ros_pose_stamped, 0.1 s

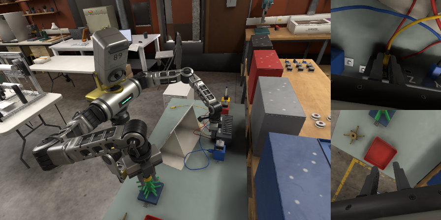R 470 -331 1196, 0 0 -100, 54 84 0, 30. L 533 239 923, 0 0 -100, -19 98 0, 12. Base. Camera 740 -582 1719, -45 69 -57, 87 49 -10
right_pose: {position: {x: 0.4695, y: -0.3311, z: 1.1964}, orientation: {x: 0.282, y: 0.959, z: 0.001, w: 0.002}}
right_gripper: {position: 0.0297}
left_pose: {position: {x: 0.5329, y: 0.2389, z: 0.9231}, orientation: {x: 0.094, y: -0.996, z: 0.002, w: 0.001}}
left_gripper: {position: 0.0123}
base: {forward: 0.0000, left: 0.0000, turn_left: 0.000}

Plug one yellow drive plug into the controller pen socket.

right_pose: {position: {x: 0.4694, y: -0.3309, z: 1.1965}, orientation: {x: 0.282, y: 0.959, z: 0.001, w: 0.002}}
left_pose: {position: {x: 0.5316, y: 0.2395, z: 0.9231}, orientation: {x: 0.094, y: -0.996, z: 0.002, w: 0.001}}
left_gripper: {position: 0.0293}
base: {forward: -0.0001, left: 0.0000, turn_left: 0.000}
